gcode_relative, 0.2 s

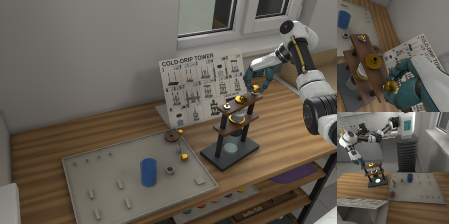R 583 -498 277, 0 1 -100, 77 64 0, 21, tips 15 29 124, 24 64 126, 7 65 125, -10 41 57, -21 40 52. Base. Camera 12 274 825, 66 -45 -60, -54 -84 4

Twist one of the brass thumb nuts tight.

G91 G1 X0.1 Y-0.6 Z0.2 A-0.4 B-0.2 C-5.5 S6.0
M100 (little) -0.5 0.9 -0.8
